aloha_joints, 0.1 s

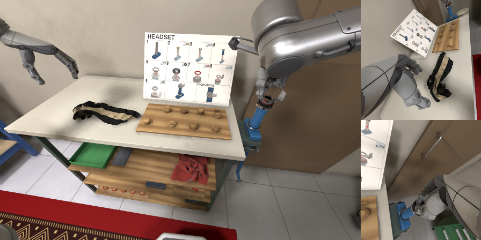R joints 126 67 -105 132 90 -95 129, 551 -224 151, -2 -9 -100, 67 -74 6, 0, tips 17 37 132, 22 52 129, 7 48 68, -11 47 60. L joints 52 96 -23 98 121 -81 -26, 557 485 174, 0 0 -100, -64 77 0, 81, tips 11 -2 134, 25 -100 136, 7 -100 135, -11 -100 131. Torso joints 481. Base. Head 5 42. Camera 141 15 389, 74 6 -67, 9 -100 1
[0.903, 1.670, -0.407, 1.711, 2.106, -1.406, -0.446, 0.78, 0.011, -0.002, 0.134, 0.025, -0.100, 0.136, 0.007, -0.100, 0.135, -0.011, -0.100, 0.131, 2.206, 1.161, -1.840, 2.312, 1.564, -1.665, 2.254, 0.00, 0.017, 0.037, 0.132, 0.022, 0.052, 0.129, 0.007, 0.048, 0.068, -0.011, 0.047, 0.060, 0.481, 0.000, 0.000, 0.000, 0.088, 0.732]

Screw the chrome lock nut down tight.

[0.903, 1.677, -0.404, 1.723, 2.108, -1.403, -0.439, 0.78, 0.011, -0.001, 0.134, 0.025, -0.100, 0.135, 0.007, -0.100, 0.135, -0.011, -0.100, 0.131, 2.209, 1.191, -1.848, 2.335, 1.569, -1.679, 2.244, 0.07, 0.016, 0.034, 0.132, 0.019, 0.070, 0.134, 0.007, 0.048, 0.068, -0.012, 0.047, 0.060, 0.481, 0.000, 0.000, 0.000, 0.089, 0.731]
